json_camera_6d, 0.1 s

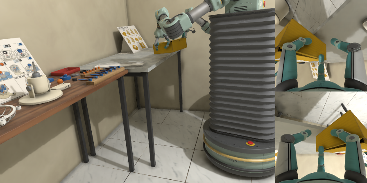R 341 -421 1786, -35 91 21, -49 2 -87, 61, tips 0 -39 146, 33 19 147, -33 19 147. L 163 -329 1556, 2 73 69, -62 54 -56, 60, tips 0 38 147, 34 -18 147, -33 -19 146. Base. Camera 1029, -10 -95 -30
{"right": {"position": [0.341, -0.421, 1.786], "rotation": [0.801, 0.408, -0.438, -0.487, 0.018, -0.873], "gripper": 0.061, "thumb": [0.000, -0.039, 0.146], "index": [0.033, 0.019, 0.147], "middle": [-0.033, 0.019, 0.147]}, "left": {"position": [0.163, -0.329, 1.556], "rotation": [0.782, 0.417, -0.464, -0.623, 0.545, -0.561], "gripper": 0.060, "thumb": [0.000, 0.038, 0.147], "index": [0.034, -0.018, 0.147], "middle": [-0.033, -0.019, 0.146]}, "base": [0.000, 0.000, 0.000]}

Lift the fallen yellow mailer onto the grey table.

{"right": {"position": [0.296, -0.423, 1.803], "rotation": [0.791, 0.417, -0.448, -0.494, 0.003, -0.869], "gripper": 0.076, "thumb": [0.000, -0.039, 0.146], "index": [0.033, 0.042, 0.146], "middle": [-0.034, 0.032, 0.147]}, "left": {"position": [0.133, -0.339, 1.592], "rotation": [0.792, 0.416, -0.446, -0.610, 0.560, -0.561], "gripper": 0.076, "thumb": [0.000, 0.038, 0.147], "index": [0.033, -0.041, 0.145], "middle": [-0.034, -0.032, 0.147]}, "base": [0.000, 0.000, 0.000]}
